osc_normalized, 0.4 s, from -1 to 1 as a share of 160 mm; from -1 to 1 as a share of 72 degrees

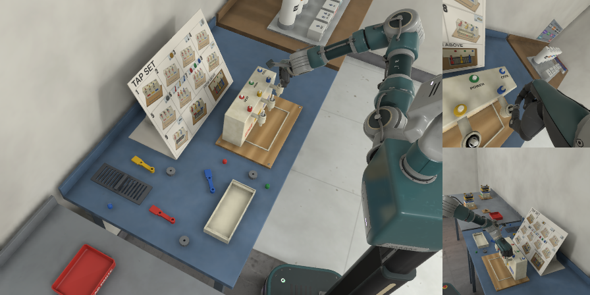R 286 -632 985, 0 0 -100, 16 -99 0, 2, tips 17 34 106, 19 57 108, 6 44 66, -10 42 59, -22 41 53. Base. Camera 469 510 2042, 1 -60 -80, -99 -11 7

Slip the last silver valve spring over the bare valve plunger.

[0.002, 0.000, -0.083, 0.000, 0.000, 0.000, 1.00, 0.000, 0.000, 0.000, 0.000, 0.000, 0.000, 0.000, 0.000, 0.000, 0.000, 0.000, 0.000, 0.000, 0.000, 0.000, 0.000, 0.000, 0.000]
